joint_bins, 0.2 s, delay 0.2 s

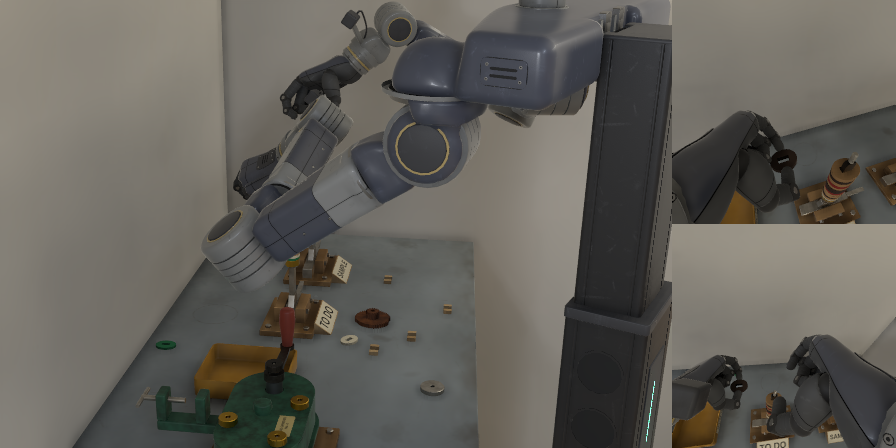R joints 57 75 -63 109 73 -74 57, 502 -141 388, 0 50 -86, 100 -1 0, 24, tips 16 20 107, 17 74 107, 7 44 74, -10 40 66, -21 39 59. L joints 13 56 -73 100 15 -90 106, 521 -47 265, 23 -44 -87, -89 -45 0, 13, tips 17 -27 107, 17 -65 108, 6 -45 63, -11 -43 56, -22 -42 51. Torso joints 659. Base. Camera -387 1197 782, 49 -80 -34, -85 -53 1

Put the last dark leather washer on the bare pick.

145 125 131 125 129 126 122 63 128 128 128 128 128 128 128 128 128 128 128 128 128 128 128 116 137 135 124 134 123 127 0 128 128 128 128 128 128 128 128 128 128 128 128 128 128 128 127 128 128 128
